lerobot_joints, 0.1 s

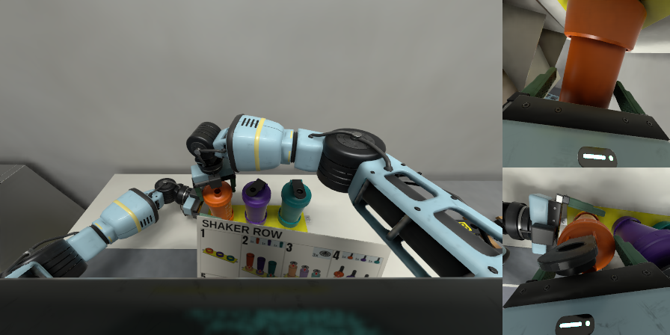R joints 94 -7 -94 70 -93 85 58, 431 111 167, 0 1 -100, 33 -94 -1, 95. L joints 46 36 -55 74 -45 70 80, 427 101 96, -17 -97 -17, 98 -18 1, 104. Torso joints 513. Base. Camera 98 -1 617, 71 0 -71, 0 -100 0
{"right_j1.pos": 93.6, "right_j2.pos": -7.0, "right_j3.pos": -93.7, "right_j4.pos": 69.6, "right_j5.pos": -93.5, "right_j6.pos": 85.1, "right_j7.pos": 57.5, "right_grip.pos": 86, "left_j1.pos": 45.7, "left_j2.pos": 35.8, "left_j3.pos": -54.8, "left_j4.pos": 74.0, "left_j5.pos": -45.1, "left_j6.pos": 69.6, "left_j7.pos": 80.3, "left_grip.pos": 95, "t1.pos": 513.0, "forward.pos": 0.0, "left.pos": 0.0, "turn_left.pos": 0.0}

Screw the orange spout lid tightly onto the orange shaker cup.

{"right_j1.pos": 93.3, "right_j2.pos": -7.0, "right_j3.pos": -93.9, "right_j4.pos": 69.6, "right_j5.pos": -93.5, "right_j6.pos": 84.8, "right_j7.pos": 58.2, "right_grip.pos": 71, "left_j1.pos": 45.9, "left_j2.pos": 35.9, "left_j3.pos": -54.7, "left_j4.pos": 74.2, "left_j5.pos": -45.1, "left_j6.pos": 69.5, "left_j7.pos": 80.4, "left_grip.pos": 58, "t1.pos": 512.3, "forward.pos": -0.1, "left.pos": 0.1, "turn_left.pos": 0.0}
